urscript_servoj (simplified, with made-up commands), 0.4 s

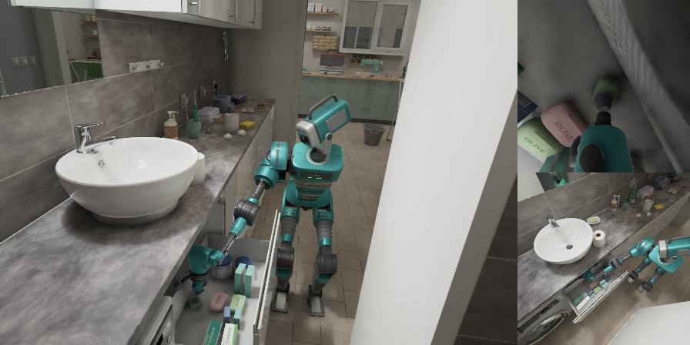R joints 93 18 -4 30 13 -77 7, 627 -422 15, 16 -5 -99, -35 -94 -1, 0. Torso joints 204. Camera 1525 -147 908, -92 -7 -38, -10 99 5
servoj([1.6294, 0.3152, -0.0617, 0.5292, 0.2185, -1.3355, 0.1189])
rq_move(255)
set_torso([0.204])

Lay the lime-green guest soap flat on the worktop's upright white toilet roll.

servoj([1.6269, 0.2948, -0.0817, 0.5789, 0.1585, -1.3992, 0.1796])
